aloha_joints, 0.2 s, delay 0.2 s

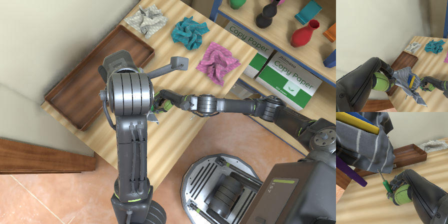R joints 24 25 -33 108 -164 55 -94, 559 -70 48, 33 72 -62, 91 -42 0, 9, tips 15 36 124, 21 59 125, 4 60 125, -13 54 122, -27 57 109. L joints 104 3 -54 57 66 -94 25, 578 -33 396, 0 -4 -100, -90 44 -2, 0, tips 16 -44 122, 21 -57 125, 4 -54 124, -12 -52 122, -27 -54 109. Torso joints 381. Base. Camera 375 97 933, 14 -21 -97, -81 -59 1
[1.822, 0.045, -0.938, 0.997, 1.145, -1.634, 0.437, 0.00, 0.016, -0.044, 0.122, 0.021, -0.057, 0.125, 0.004, -0.054, 0.124, -0.012, -0.052, 0.122, -0.027, -0.054, 0.109, 0.424, 0.434, -0.572, 1.885, -2.859, 0.964, -1.640, 0.09, 0.015, 0.036, 0.124, 0.021, 0.059, 0.125, 0.004, 0.060, 0.125, -0.013, 0.054, 0.122, -0.027, 0.057, 0.109, 0.381, 0.000, 0.000, 0.000]

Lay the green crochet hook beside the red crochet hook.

[1.823, 0.045, -0.938, 0.997, 1.145, -1.634, 0.437, 0.00, 0.017, -0.051, 0.119, 0.020, -0.051, 0.123, 0.004, -0.053, 0.123, -0.012, -0.053, 0.122, -0.027, -0.053, 0.109, 0.461, 0.544, -0.569, 1.988, -2.748, 1.091, -1.686, 0.00, 0.016, 0.043, 0.122, 0.021, 0.054, 0.123, 0.004, 0.058, 0.124, -0.013, 0.055, 0.122, -0.027, 0.057, 0.109, 0.381, 0.000, 0.000, 0.000]
